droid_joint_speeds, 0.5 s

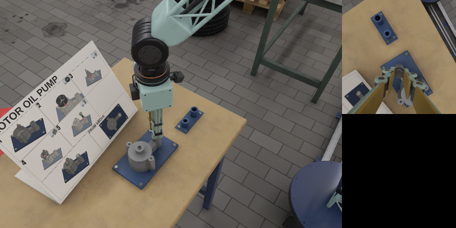R joints 53 49 88 -2 43 167, 553 -702 100, -2 -1 -100, 63 78 -2, 24. Torso joints 153. Camera 978 -331 862, -51 -37 -77, -60 80 0

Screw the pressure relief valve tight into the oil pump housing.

[0.00, 0.00, 0.00, 0.00, 0.00, -0.20, 0.79, 0.000]
